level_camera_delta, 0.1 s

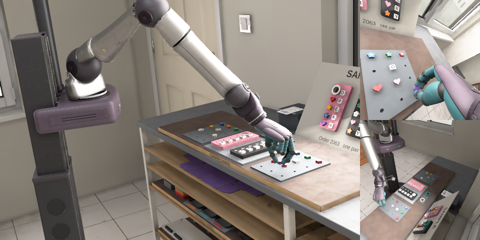R 244 567 1374, 0 100 0, 93 0 -36, 9, tips 15 35 124, 24 59 125, 6 59 125, -10 42 56, -22 42 51. Base. Camera 639, -3 29 96, 99 10 0

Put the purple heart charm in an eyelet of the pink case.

R491489562500501500491t501509497i499496499m500496498r500500499l501499501
